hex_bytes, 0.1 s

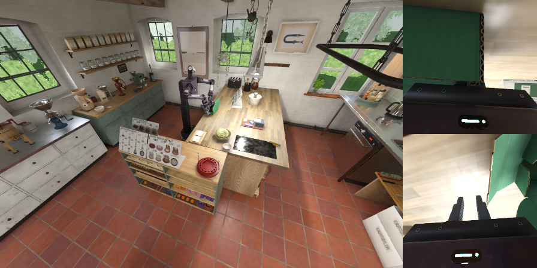R 85 1134 1872, 29 94 -16, 49 0 87, 25. L 246 1200 2174, 60 73 -33, 48 0 88, 9. Base. Camera 1226, -2 64 77, 100 2 0

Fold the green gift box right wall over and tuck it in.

817860827800800800AC8800800800800800800FFF800800800
